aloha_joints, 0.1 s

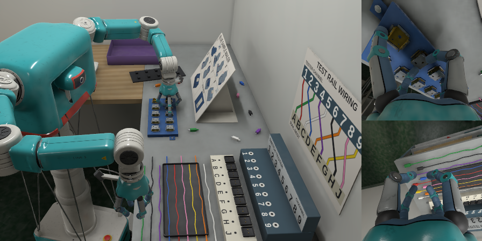R joints 73 71 -65 74 94 -92 -28, 523 -451 167, -1 0 -100, 68 73 0, 33, tips 0 -23 123, 22 0 123, 0 23 123, -23 0 123. L joints 64 61 -73 108 -100 78 79, 429 263 29, 0 -1 -100, 95 31 0, 24, tips 0 19 111, 80 0 119, 0 -18 111, -79 0 120. Torso joints 498. Base. Camera 761 -992 870, -17 80 -58, 97 22 2
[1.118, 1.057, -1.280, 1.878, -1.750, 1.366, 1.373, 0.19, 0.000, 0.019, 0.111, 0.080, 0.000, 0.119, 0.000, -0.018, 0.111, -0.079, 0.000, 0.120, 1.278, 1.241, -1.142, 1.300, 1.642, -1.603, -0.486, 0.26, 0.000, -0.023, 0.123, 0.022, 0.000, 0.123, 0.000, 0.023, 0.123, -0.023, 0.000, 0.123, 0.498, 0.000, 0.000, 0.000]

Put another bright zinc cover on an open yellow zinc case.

[1.120, 1.052, -1.280, 1.876, -1.750, 1.368, 1.378, 0.07, 0.000, 0.015, 0.109, 0.079, 0.000, 0.119, 0.000, -0.012, 0.109, -0.079, 0.000, 0.120, 1.278, 1.241, -1.142, 1.299, 1.642, -1.603, -0.487, 0.26, 0.000, -0.023, 0.123, 0.022, 0.000, 0.123, 0.000, 0.023, 0.123, -0.022, 0.000, 0.123, 0.498, 0.000, 0.000, 0.000]
